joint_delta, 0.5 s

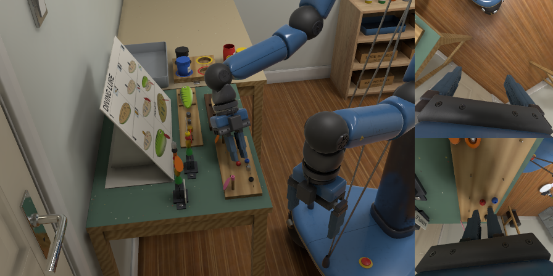R joints -19 25 60 30 -81 -86, 534 53 54, -9 49 -87, -98 -18 0, 18. L joints 22 13 97 0 -110 3, 479 376 132, 0 0 -100, -42 91 0, 94. Torso joints 742. Camera 814 897 814, -18 -77 -62, -96 26 -5

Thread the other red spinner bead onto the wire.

R501509454503529475500
